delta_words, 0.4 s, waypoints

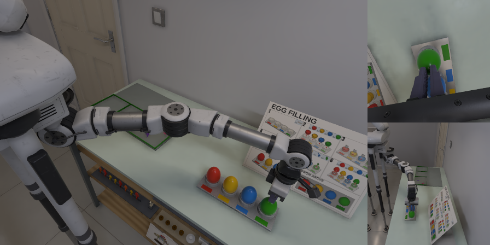R 334 661 396, 1 100 0, -57 0 -82, 7. Base. Camera 761, 3 65 76, 100 -5 0

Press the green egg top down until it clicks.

R left 1 up 12 near 1 ccw 1 open 1 B500500500
